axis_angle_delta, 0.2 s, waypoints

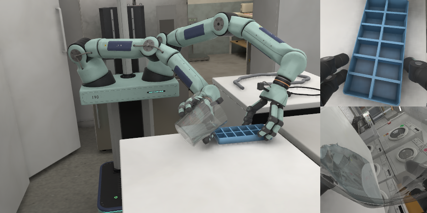R 763 199 85, 91 -41 -6, -19 -52 83, 102, tips 0 -63 176, 15 62 178, -15 60 178. L 727 433 30, 16 -55 -82, -98 -20 -6, 91, tips 0 61 177, 15 -51 178, -15 -55 178. Camera 1741 -42 516, -94 11 -34, 14 99 -5

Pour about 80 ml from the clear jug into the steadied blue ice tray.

right position: 0.0 0.1 0.3; rotation: -0.96 -0.21 0.16 1.6; gripper: 8.7; thumb: 0.0 3.4 -0.3; index: 0.0 -3.2 -0.3; middle: 0.0 -3.0 -0.3
left position: 0.0 0.0 0.0; gripper: 8.8; thumb: 0.0 -0.2 0.0; middle: 0.0 0.3 0.0
